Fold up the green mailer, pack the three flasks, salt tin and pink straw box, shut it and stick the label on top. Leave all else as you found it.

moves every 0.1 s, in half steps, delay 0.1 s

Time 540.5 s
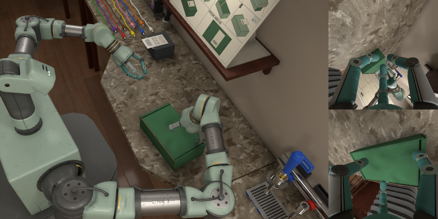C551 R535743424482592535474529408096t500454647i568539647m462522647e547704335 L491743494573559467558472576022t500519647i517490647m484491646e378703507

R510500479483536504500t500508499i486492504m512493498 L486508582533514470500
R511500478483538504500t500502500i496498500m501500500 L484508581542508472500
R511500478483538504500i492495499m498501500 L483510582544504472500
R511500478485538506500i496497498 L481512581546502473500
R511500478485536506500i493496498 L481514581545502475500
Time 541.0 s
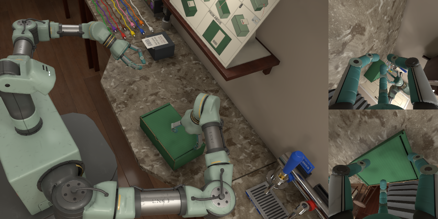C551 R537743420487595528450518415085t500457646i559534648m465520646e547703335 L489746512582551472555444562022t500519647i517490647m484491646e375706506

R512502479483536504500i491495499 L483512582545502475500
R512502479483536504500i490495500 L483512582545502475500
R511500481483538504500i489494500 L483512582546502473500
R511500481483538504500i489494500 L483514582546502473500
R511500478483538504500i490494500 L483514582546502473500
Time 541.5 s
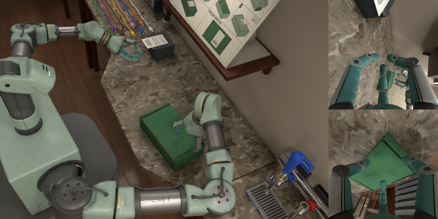C551 R540744416489597520429507430076t500457647i546526647m463521646e547701335 L486748529590542485544419540022t500519647i517490647m484491646e372710504

R510502479486534504500t500511498i488493499m513493497 L483514582545500475500
R507500485490524502500t500501500i497498500m499500500 L483514582545500475500
Rt500498500i499500500 L484514581545500475500
Rt500494501 L487512575541500477500
Rm497502501 L491512566535500480500
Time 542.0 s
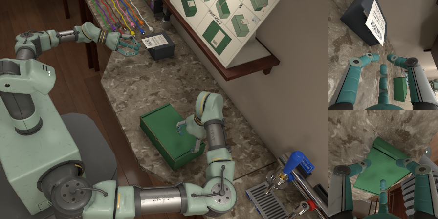C551 R542744413491599514418500443067t500459646i537521646m464520646e547700335 L483751547596528495529405513022t500519647i517490647m484491646e375720502

L504510548524500487500
L514508530
L515504513
hold
hold
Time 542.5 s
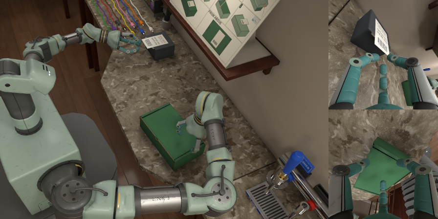C551 R542744413491599514417500444070t500457647i537522646m463521647e547700336 L484754555598521498521402500022t500519647i517490647m484491646e383726502

L500496497
hold
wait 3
R501498496 L502494494
hold
hold
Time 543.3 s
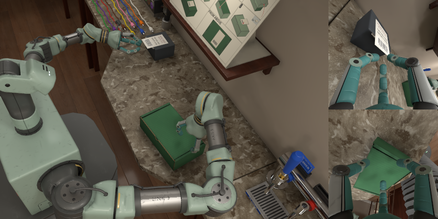C551 R542744413491599514418500443070t500457647i537522646m463521647e547700336 L485754555598521498521402500022t500519647i517490647m484491646e384727502

L498496496
L498496496
hold
Rt500501500i500499500m501500500
Rt500505500i496497500m505498500 L507496498501500498500
L520496504
Rt500505500i496498500m505497500 L532496509
Rt500505500i496498500m505497500 L539496512
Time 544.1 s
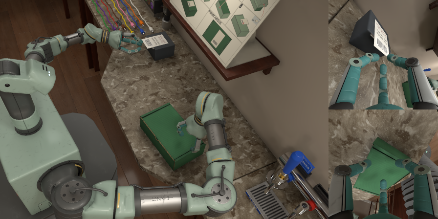C551 R542744413491599514417500444062t500461647i534519646m466520647e547700335 L487754556598521498521402499022t500519647i517490647m484491646e385727502

Rt500505500i496498500m504497500 L539498512
Ri496498500m503498500 L534496513
Rt500507498i492495498m509495497 L525496508
Rt500501500i498499500m501499500
hold
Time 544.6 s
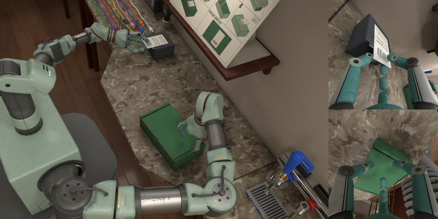C551 R542745413491599514417500444046t500469646i527516646m474515646e547699335 L494754559598521498521402499022t500519647i517490647m484491646e395727503

Ri502501501m497502501
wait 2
Rt500505500i496498500m504497500 Lt500494500i495503500m503502501
Rt500512500i490494500m510494500
Rt500512500i490494500m510494500 Lt500494500i495503500m504502500
Rt500503499i496498499m504498499 Lt500494500i495503500m505503500
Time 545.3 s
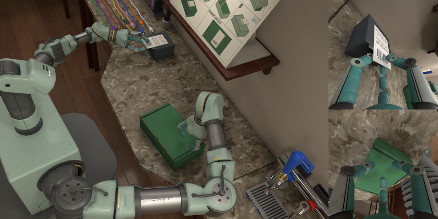C551 R542744413491599514417500444041t500472647i525514647m475514647e547699335 L494754559598521498521402499016t500515647i514492647m485492647e396727503

Rt500506498i492495497m509495497 Lt500494500i495503500m505503500
Rt500502499i498499499m502499499 Lt500494500i495503500m505503500
Rt500506499i494496498m506496498 Li494503499m505503499
Rt500508497i491495496m509495496 Lt500499499i494504499m506504499
Rt500499501i500500501m500500501 Lt500495498i496503498m504503498
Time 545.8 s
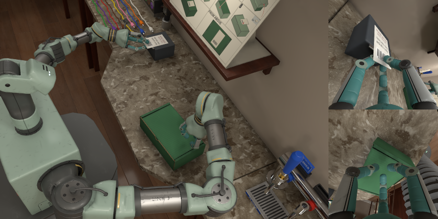C551 R542744413491599514417500444021t500481645i516509645m484509645e547699335 L494754559598521498521402499004t500509648i508495648m491494648e396727503

Rt500502499i497498499m504498499 Lt500491495i491506494m508505494
Rt500495503i506504504m494504504 Lt500487493i487508490m512508491
Lt500486493i486509490m513509491
Rm495503502 Lt500487493
Ri502501501
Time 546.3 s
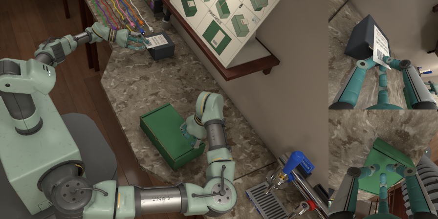C551 R542745413491599514417500444020t500482646i515509646m485509646e547699335 L494754559598521498521402499000t500507647i506495647m494495646e396727503

hold
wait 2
R498488499e499494507 L498486496e507486501
R497472497e499478507 L498470496e507472501
R497452497e499460507 L498450496e504456501
R498440496e500448506 L498436496e504448501
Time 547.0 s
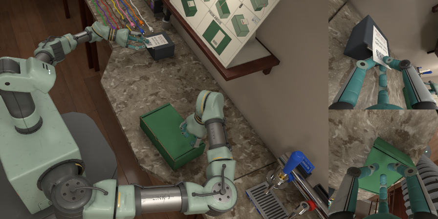C551 R542742413491599514417500443023t500480647i517510647m483510646e547698336 L494752559598521498521402500000t500507647i505495646m494496646e396726503

R498438496e500446506 L497436495e504446501
R500444497e499448504 L500440494e508448499
R500448497e499450504 L501444496e511448499
R500448497e499450504 L501446496e511450499
R500448497e499450504 L500446497e510450498
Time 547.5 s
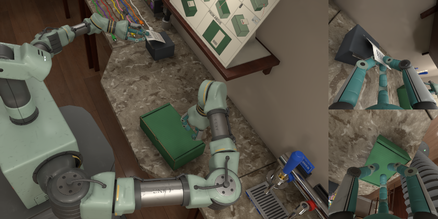C551 R542731413491599514417500443023t500480647i517510647m483510646e547688336 L494740559598521498521402499000t500507647i505495646m494496646e395715503

R500456497e499456504 L498454496e513454498
Re499470504 Le515466497
R498486496
hold
hold
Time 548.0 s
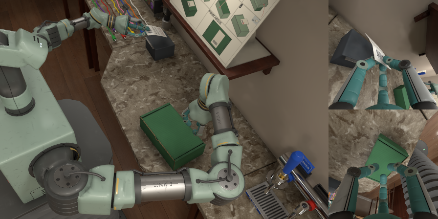C551 R542725413491599514417500444023t500480647i517510647m483510646e547680336 L494734559598521498521402499000t500507647i505495646m494496646e396707503

hold
hold
R499498502t500505500i496498500m503498500 L502492476500498500500
R499502504i495497500m504498500 L505490454
R498504509t500506500m504498500 L511488425502498501500
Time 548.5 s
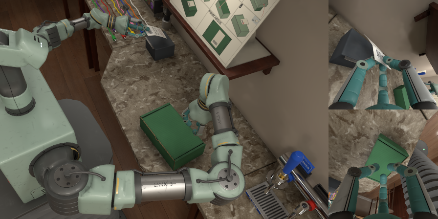C551 R542725414491599514417500444020t500483647i516509647m484509646e547680335 L494734558598521499521402499000t500507647i505495646m494496646e396707503

R498504509t500506500i495497500m504497500 L515486405502498501500
R498504509t500505500i495497500m504497500 L517484384500496503500
R498504509t500506500i495497500m504497500 L520484368
R497506510t500506500i495497500m504498500 L521484358500496503500
R497506510t500506500i495497500m505498500 L523484355500496503500
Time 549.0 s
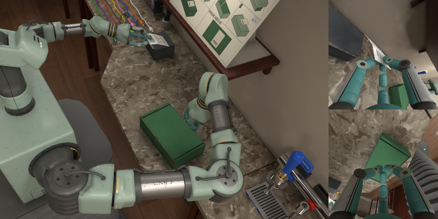C551 R542726416491599514417500444004t500491647i509505647m490506647e547681338 L498732538597523501523403500000t500507647i505495646m494496646e381706501

R497506510m505498500 L521484363
R498504509i496497499m505497500 L520484373499498502500
R498504509t500504498i495496497m503498498 L518484376499498502500e518432523
R498504509t500505497i493496496m504497497 L519484372499496502500e532440521
R497504510i494496496 L517488365499496504500e538460517
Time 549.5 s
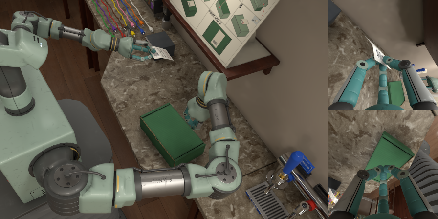C551 R541728418491599514417500444000t500494648i507504648m493505648e546681340 L502729512597524503524403501000t500507647i505495646m494496646e377695504

R497506510t500506497i493495496m505497497 L518492361500496506500e551476514
R498506512i493495496 L519492356502496507500e562496510
R499506510 L521492358502496507500e576510506
R499504510502500501500t500505497 L522490356500496506500e587522503
R498504509i493496496 L522490356500494506500
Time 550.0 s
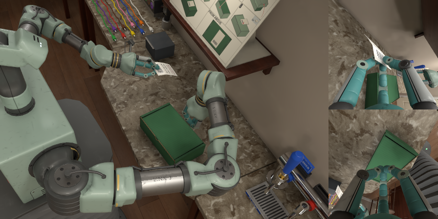C551 R541729421491599514417500444000t500494647i506504648m493505647e546682343 L507728484596527506527404501000t500507647i505495646m494496646e386691507

R496502507 L525494356499494504500
R496502507 L526500357500492506500
R498502506i494496496 L529506357500492506500
R498504506 L530512358500492506500
R498504506t500504497m505497497 L531516364499492507500
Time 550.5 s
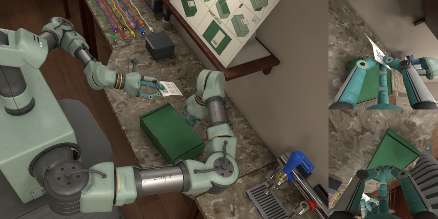C551 R541730423490598514417500444000t500494647i506505648m493505647e545683345 L512728456595531511530405503000t500507647i505495646m494496646e409701504

R498502506 L532520372499492507500
R498502506t500504498 L531520382500492506500e617580411
Ri494497497 L528522395499492504500e600572409
R496500505 L523518407499492504500e581562414
R496500505500502500500 L520516420499494504500
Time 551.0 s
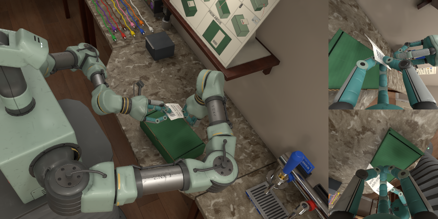C551 R541731424490598515417500444000t500493647i506504647m493504647e545684346 L518733432593535515534406506000t500507647i505495646m494496646e434718488

R496500505 L517514433499494504500
R496502505 L514512446
L509508461
R497500503
L501500490
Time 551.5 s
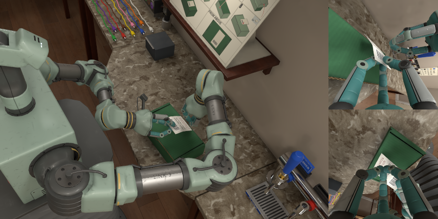C551 R541732425490598515417500444000t500493647i506504647m493504647e545684347 L522736420591537518536407507000t500507647i505495646m494496646e444727474

hold
Rt500504498
Ri495498497
hold
R498496499
L497498500
R497494500 L497500503
hold
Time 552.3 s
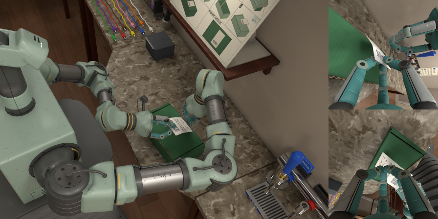C551 R541732426490598515417500444000t500493647i506505647m493504647e544684347 L522737420591537518536407507000t500507647i505495646m494496646e444728473

hold
hold
hold
R492508504 L493504499502500501500
R485520508t500503497 L490514497
R478534513 L487524497
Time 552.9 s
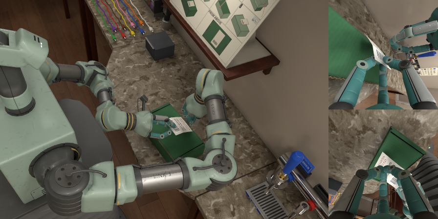C551 R541732426490598515417500444000t500493647i506505647m493504647e544684348 L522737420591537518536407507000t500507647i505495646m494496646e444728473

R477540515t500503498 L488530495
R478542513 L487534494
R481542510 L486534491
R485540508 L485536490
R488536505 L485534490
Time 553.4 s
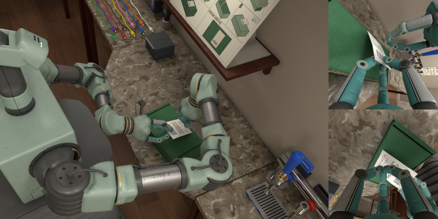C551 R537740429490598514417500444000t500493646i506504647m493504646e543689350 L520743419591537518537407507000t500507647i505495646m494496646e442730473

R489532504 L488530493
R492528504 L490526494
R493528502
R494528500
R497524500
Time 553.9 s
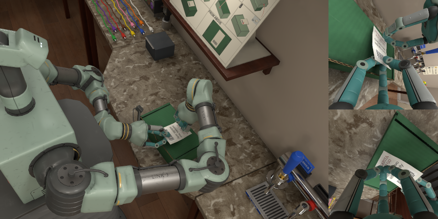C551 R535747430490598514417500444000t500493646i506504647m493504646e542694351 L518749418591537518537407507000t500507647i505495646m494496646e439733472

R498520499
R498514499t500504498
R498510499
R498510499t500506497i493496496m507496496
Rt500510495i488493493m512493493
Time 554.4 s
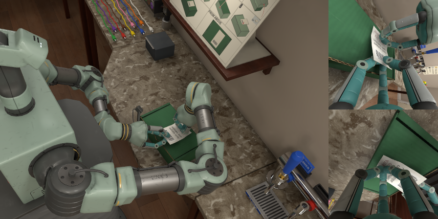C551 R535750430490598515417500444000t500493646i505504646m493504647e541696351 L518750418591537518537407507000t500507647i505495646m494496646e439733472

Rt500513494i485491491m515492491
hold
Ri485490491 L498498499
hold
Lt500494497i494505496m507504496
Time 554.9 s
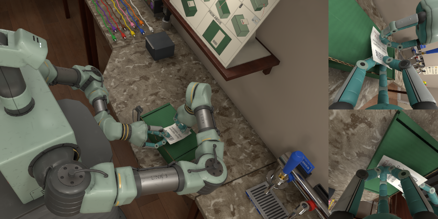C551 R535751430490598515417500444000t500495646i505505646m493504646e541696351 L518750418591537518537407507000t500507647i505495646m494496646e439733472

Rt500512494 Lt500499500i499500500m501500500
Lt500502500i501499500m499499500
Lt500503500i502499500m497499500
Lt500504499i504498499m497499499
Lt500508500i508497500m493497500
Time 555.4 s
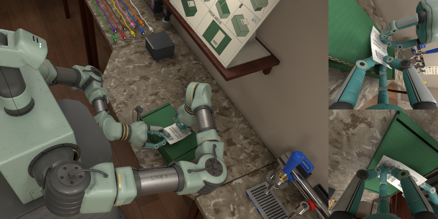C551 R535751430490598515417500444000t500495647i505505647m493504647e541696351 L518750418591537518537407507003t500509647i506494647m492494647e439733472

Lt500507500i510496500m495497500
Lt500505500i511497501
Li511498501m498499500
Li511498502
Li511499503m498499501
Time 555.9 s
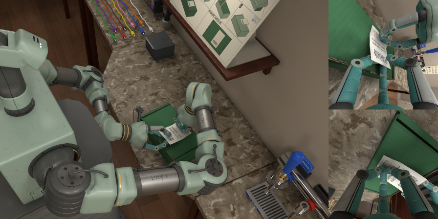C551 R535751430490598515417500444000t500495647i505505647m493504647e541696351 L518750417591537518537407507015t500517647i511491645m487492646e439733472

R496508499
hold
Li503500501
Li498501500
Li497502500m500499500
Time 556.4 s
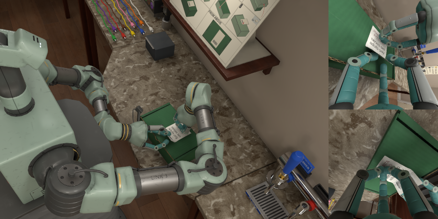C551 R535751430490598515417500444000t500495646i504505647m493504647e541696351 L518750418591538518537407507022t500518647i520490647m485492647e439733472

L497498500i496502500
L491498495
L483496489i496503499
L474494481
L466494479i497502499
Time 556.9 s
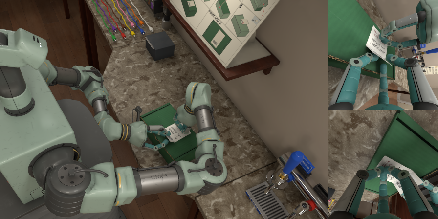C551 R535751430490598515417500444000t500495646i504505647m493504647e541696351 L517750417591538518537407507020t500518647i517490648m485492647e439734471

L460492485i499500500e488514493
L457488498i500499500
L454482527
L452478557
L456474586
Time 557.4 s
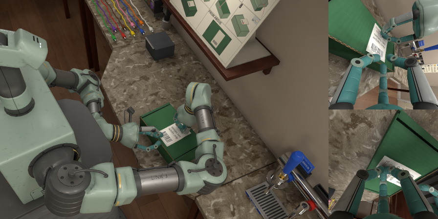C551 R535751430490598515417500444000t500495647i504505647m493504647e541696351 L509748416591537518537407507018t500517647i514492647m485491647e435737471

L463470600
L475476579
L485484545
hold
hold
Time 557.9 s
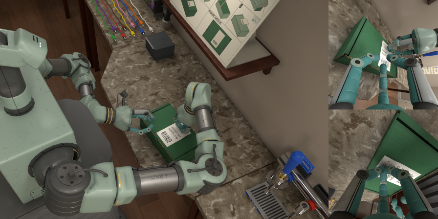C551 R535751430490598515417500444000t500495647i504505647m493504647e541696351 L503744431591538518537407507019t500517647i515491647m485491647e425728485

hold
hold
R497496497t500509495i488491492m512493492
R496484499497500500500t500495498i501499497m500500497
R491476495488500493500t500485500i516507500m486508500
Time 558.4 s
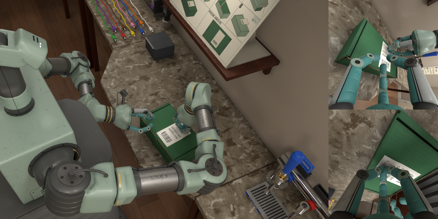C551 R535751430490598515417500444000t500494647i505505647m493504647e541696351 L503744432591537518537407507019t500517647i515491647m485491647e424727486

R485470493479500485500t500481500i521511500m481511500
R475472487476500482500t500480501
R466476479479500485500m490506501
R455484470486500491500e499488510
R450492463
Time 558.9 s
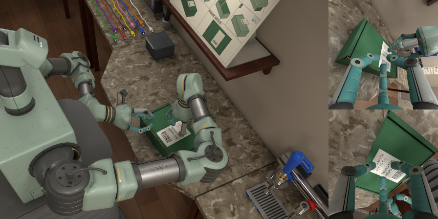C551 R531746428499600502417500444042t500471647i525515647m475514646e541689356 L502744432591537518537407507019t500517647i515491647m485491647e424727486

R448500462
R453506466
R465514476
R479520485
R488524493
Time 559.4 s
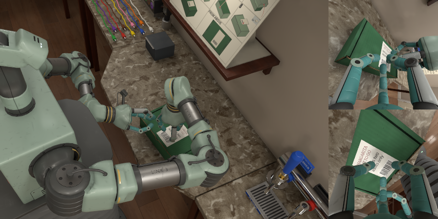C551 R523747422500600500417500444044t500470647i526515647m474515647e542690354 L503744432591537518537407507019t500517647i515491647m485491647e424728486

R495524496
R498520499
R498514499
R498508499
R497508497
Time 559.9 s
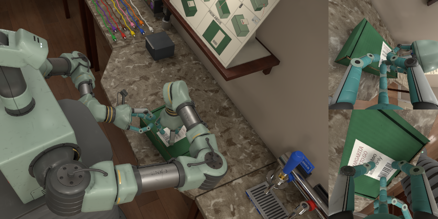C551 R522751421500600501417500444043t500471646i526515647m474515647e541693353 L503744432591537518537407507019t500517647i515491647m485491647e424728486

hold
Rt500499501
Ri500499500
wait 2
R495508496501498498500t500498501
R494510495504498493500
R494510495506498490500
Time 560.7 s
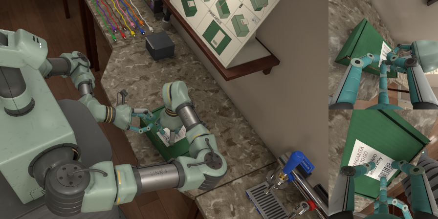C551 R522751421501600501417501444043t500471646i526515646m474515647e541694353 L503744432591537518537407507019t500517647i515491647m485491647e424727486

R494512495507500488500t500498501
hold
Rt500501500i499501501m499502501
R500512497503500497500
Rm499503501
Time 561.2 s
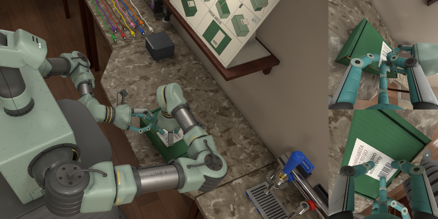C551 R522751421507600505417509444044t500469647i527514646m475513646e541694352 L502743432591537518537407507019t500517647i515491647m485491647e424727486

Ri499502501
Ri499502502
Ri499502502m499503502
hold
R497506497t500492499i507507502m490508501 L498498509t500508500i507496500m493496500
R497494497500500500500t500487500i513511502m484512501 L498496524t500516500i515492500m486492500
R498476496i516512501m482513500 L495492543t500519500i517490500m483490500e476454540
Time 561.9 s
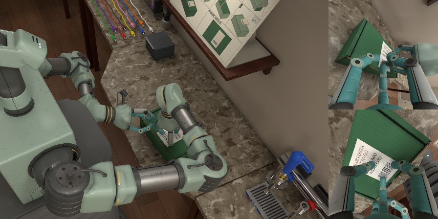C551 R522751421508600506417510444047t500466647i526515646m473516646e542694352 L502744432591537518537407507025t500521647i517490647m482490647e424726487

R503456490i516512501m484511500 L492490559e466440553
R511436478i508505499m495502499 L489486569
R521422463i499498499m503497500 L485484579
R533422442i496495499m506495500 L484480584
R547428419 L481476588
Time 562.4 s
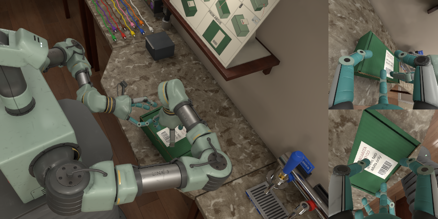C551 R523743419508600506417510444078t500457647i541526647m458526646e543688350 L501742444591537518537407507059t500538647i532481647m467481647e417717495

R556440403 L480476585
R556452396 L480476580
R555462397m501499500 L481476573
R550468406 L481478565
R545472415e498490412 L484480560
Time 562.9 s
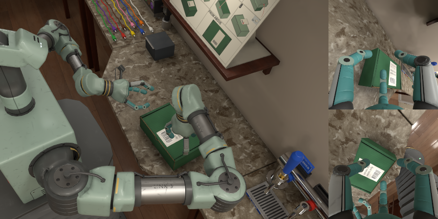C551 R534732401508600506418510444071t500457647i538522646m462522647e547680330 L498738461591538518537407507060t500538647i532481647m467481647e402703504

R538476427e496490421 L485484552
R532482438e495490438 L488484545
R525484448e494490451 L489486538
R518488463 L490490528
R511490478 L493492515
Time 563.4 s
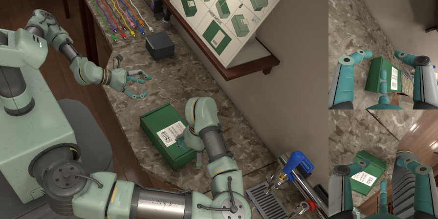C551 R542728387508600506417510444070t500457647i538522646m463522647e547677314 L495735471591537518537407507060t500538647i532481647m467481647e392695506

hold
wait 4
L498498499
R498500499 L500498497
hold
hold
